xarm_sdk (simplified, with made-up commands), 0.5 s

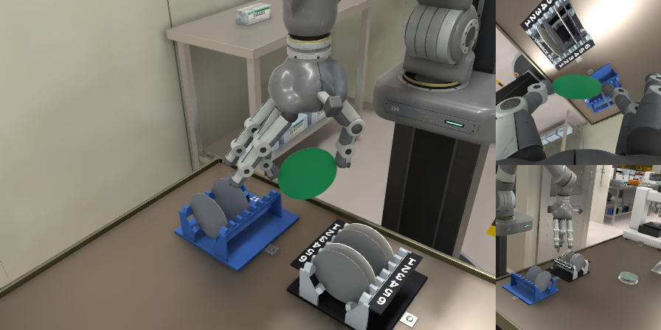R 528 -24 217, 0 0 -100, 78 -63 0, 93, tips 0 -61 176, 30 118 162, 0 55 178, -30 118 162. Camera 1040 309 605, -63 -56 -54, -64 77 -6
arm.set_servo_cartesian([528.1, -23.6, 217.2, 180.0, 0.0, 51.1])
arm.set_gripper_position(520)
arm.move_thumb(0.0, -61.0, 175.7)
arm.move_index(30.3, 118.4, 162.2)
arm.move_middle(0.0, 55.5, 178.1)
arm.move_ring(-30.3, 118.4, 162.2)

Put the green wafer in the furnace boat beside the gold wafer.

arm.set_servo_cartesian([544.5, 34.3, 204.5, 180.1, -0.1, 5.2])
arm.set_gripper_position(438)
arm.move_thumb(0.0, -59.6, 175.7)
arm.move_index(30.3, 118.1, 162.5)
arm.move_middle(0.0, 52.8, 178.1)
arm.move_ring(-30.3, 118.1, 162.5)
